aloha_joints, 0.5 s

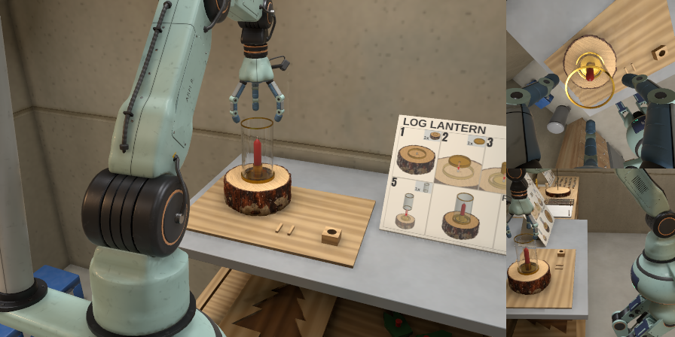R joints -6 27 73 -1 72 161, 558 55 271, 0 0 -100, -91 -42 0, 104, tips 0 -60 146, 52 30 147, -52 30 147. Torso joints 266. Base. Camera -477 -376 642, 83 36 -43, 39 -92 -2
[-0.099, 0.472, 1.272, -0.015, 1.251, 2.808, 0.73, 0.000, -0.060, 0.146, 0.052, 0.030, 0.147, -0.052, 0.030, 0.147, 0.266, 0.000, 0.000, 0.000]

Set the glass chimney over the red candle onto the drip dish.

[-0.102, 0.187, 1.621, -0.015, 1.189, 2.811, 0.74, 0.000, -0.060, 0.146, 0.052, 0.030, 0.147, -0.052, 0.030, 0.147, 0.266, 0.000, 0.000, 0.000]
